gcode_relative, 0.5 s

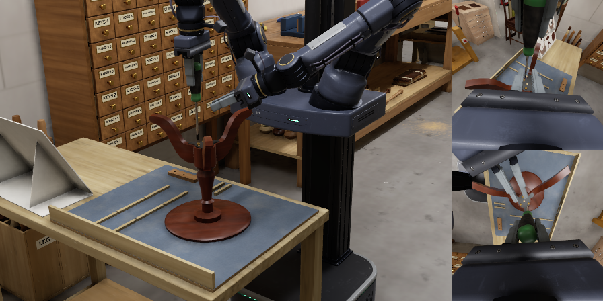R 563 -4 434, -1 0 -100, 98 21 -1, 31. L 535 44 365, 41 -80 -43, -88 -47 3, 16. Base. Camera 1725 1027 848, -72 -58 -37, -62 79 -3

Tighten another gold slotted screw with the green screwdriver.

T1 G91 G1 X2.6 Y2.8 Z-2.9 A0.0 B-0.2 C29.7 S1.6
T2 G91 G1 X2.8 Y2.3 Z-3.8 A-0.5 B-0.5 C0.0 S15.9
